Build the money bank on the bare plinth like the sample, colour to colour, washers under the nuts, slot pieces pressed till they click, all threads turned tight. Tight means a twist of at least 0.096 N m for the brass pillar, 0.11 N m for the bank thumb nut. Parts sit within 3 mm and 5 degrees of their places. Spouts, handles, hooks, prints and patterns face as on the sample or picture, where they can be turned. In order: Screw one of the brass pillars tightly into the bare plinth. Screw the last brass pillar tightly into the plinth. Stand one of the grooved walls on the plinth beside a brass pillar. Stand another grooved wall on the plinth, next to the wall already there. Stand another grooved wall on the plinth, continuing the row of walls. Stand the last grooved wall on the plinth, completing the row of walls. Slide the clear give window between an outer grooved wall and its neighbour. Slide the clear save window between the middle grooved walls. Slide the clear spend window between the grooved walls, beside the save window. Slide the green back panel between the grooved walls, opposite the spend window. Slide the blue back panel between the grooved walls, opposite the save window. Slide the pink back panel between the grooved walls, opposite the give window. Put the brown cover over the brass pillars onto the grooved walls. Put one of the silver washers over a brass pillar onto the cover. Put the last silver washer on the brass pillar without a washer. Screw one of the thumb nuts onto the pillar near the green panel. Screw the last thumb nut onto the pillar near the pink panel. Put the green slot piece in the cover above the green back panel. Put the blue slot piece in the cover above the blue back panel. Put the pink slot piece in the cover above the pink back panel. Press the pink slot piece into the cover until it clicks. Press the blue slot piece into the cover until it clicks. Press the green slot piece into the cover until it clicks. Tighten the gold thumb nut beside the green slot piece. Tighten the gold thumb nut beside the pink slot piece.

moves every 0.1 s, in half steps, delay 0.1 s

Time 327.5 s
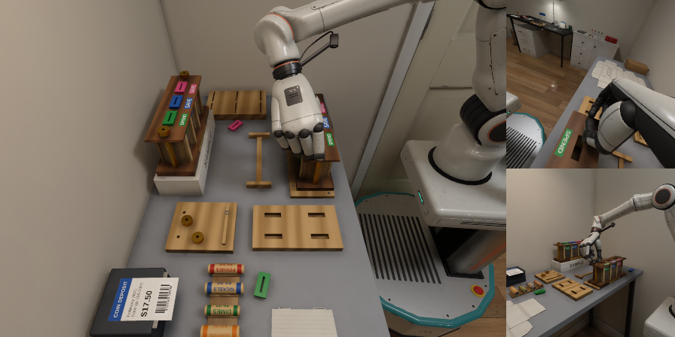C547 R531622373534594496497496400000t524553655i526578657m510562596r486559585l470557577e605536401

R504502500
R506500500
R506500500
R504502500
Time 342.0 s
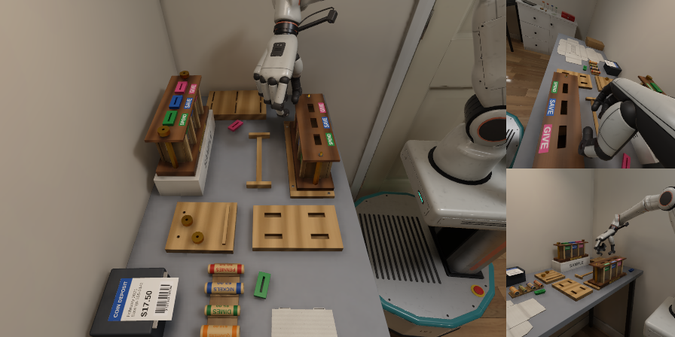C547 R514622412516598488448498415026t523534654i523600657m509562605r486557594l470555584e610535413

R443516414507536516500
R442516412507534514500
R440518412507532512500
R440516410507528510500
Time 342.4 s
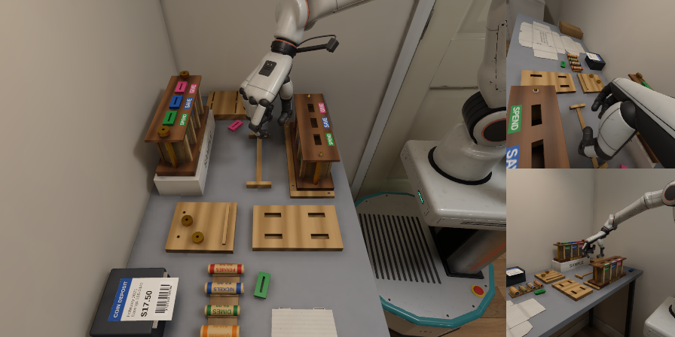C547 R501626393506599491428498430026t523534654i523600657m509562605r486557594l470555584e614532405

R438518408507526510500
R438518408505522510500
R438518410503518508500
R436518410503516508500
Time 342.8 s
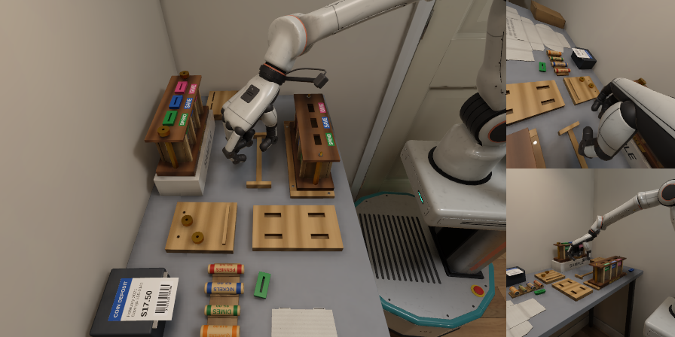C547 R487630373502600496418499443026t523534654i523600657m509562605r486557594l470555584e609534399

R438518410503512508500
R438516410502510506500
R438518412502508504500
R436518410502506504500
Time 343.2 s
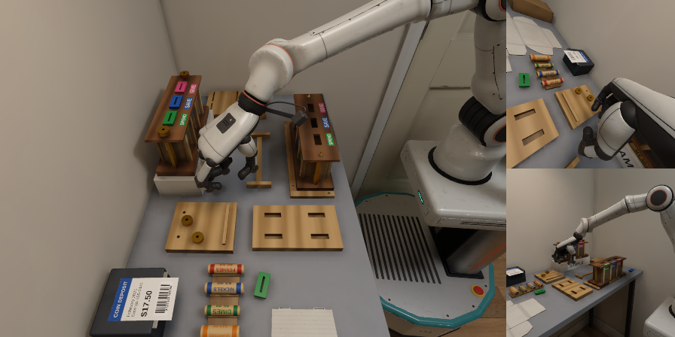C547 R473635354500600498413499450026t523534654i523600657m509562605r486557594l470555584e598541391

R436520410500504506500
R439528414500502506500
R445538422500502504500
R461544447
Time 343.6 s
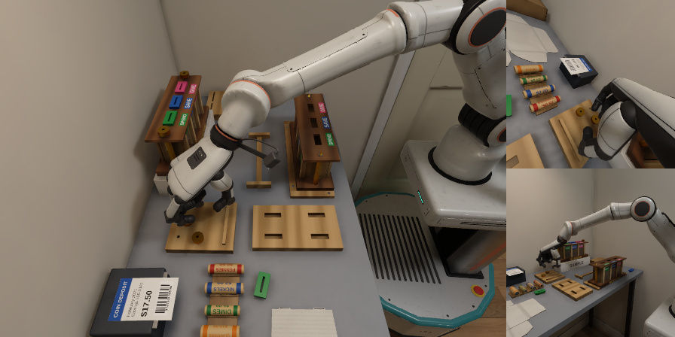C547 R458643334499600500412499452026t523534654i523600657m509562605r486557594l470555584e585552382

R482542473
R495524490
hold
hold
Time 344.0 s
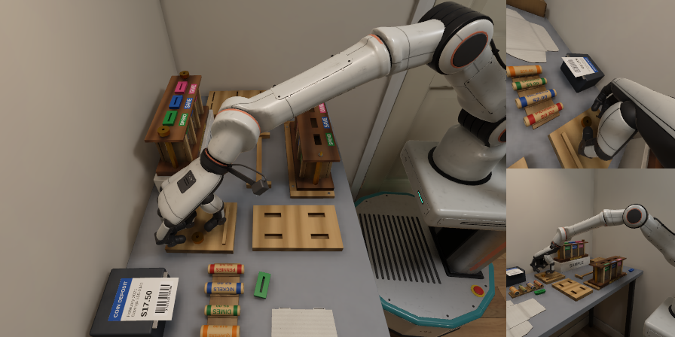C547 R457647331498600499412498452026t523534654i523600657m509562605r486557594l470555584e582556380

hold
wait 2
R502498502
R502498504
hold
